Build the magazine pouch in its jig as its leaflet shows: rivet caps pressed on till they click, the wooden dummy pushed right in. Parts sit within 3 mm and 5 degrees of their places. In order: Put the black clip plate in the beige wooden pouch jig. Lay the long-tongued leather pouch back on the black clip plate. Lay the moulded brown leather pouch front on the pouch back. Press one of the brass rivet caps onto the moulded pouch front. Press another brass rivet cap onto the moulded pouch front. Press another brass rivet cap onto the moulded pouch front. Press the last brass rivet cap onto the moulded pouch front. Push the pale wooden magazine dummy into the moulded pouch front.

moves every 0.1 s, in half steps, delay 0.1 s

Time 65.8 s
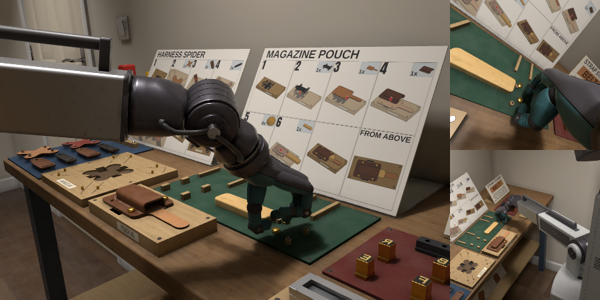C516 R515574397500600500585500552007t518529604i518566605m506537587r491531578l482532570e469520375

R501520502i500495499
R500512500i500495499
R500504500t500502499i500495499
Rt500502500i501496499
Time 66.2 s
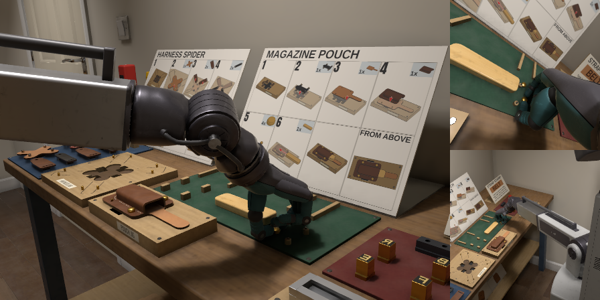C516 R515577397500600500585500552000t517534604i519559604m506537587r491531578l482532570e469523375

Rt500503500i501496499
Rt500500499i500499500
Rt500502498i500497498m500498496r500499497l501499498
Rr500499496l501499496
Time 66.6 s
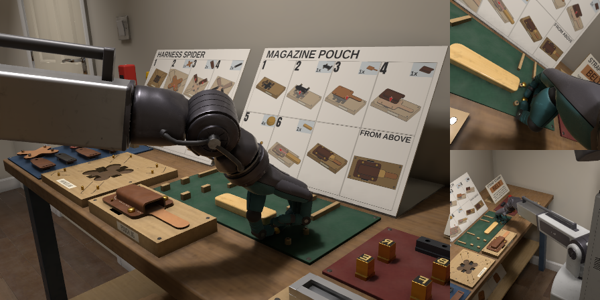C516 R515577397500600500585500552000t517535604i519557604m506537587r491531578l482532570e469523375

Rt501504498i501496498m500498496r500499496l502499496
Rt501504499m500498496r500499496l502499496
Rm500498496r500499496l501500496
R502496500t500503498m500499496r500499496l501499496
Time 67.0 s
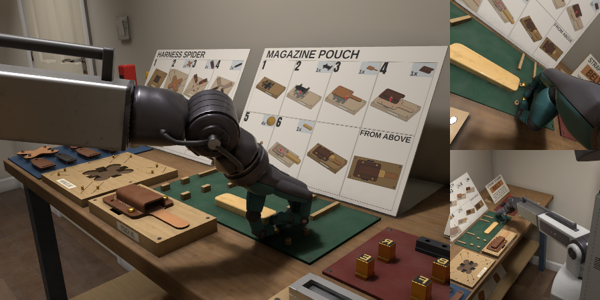C516 R515577397500600500585500552000t518536604i519557603m507534581r492530574l483531565e469523375

R502490500m500499496r500499496l501500497
R502482500m500499496r500499496l501500497
R500474500m500499496r500499496
R500458500
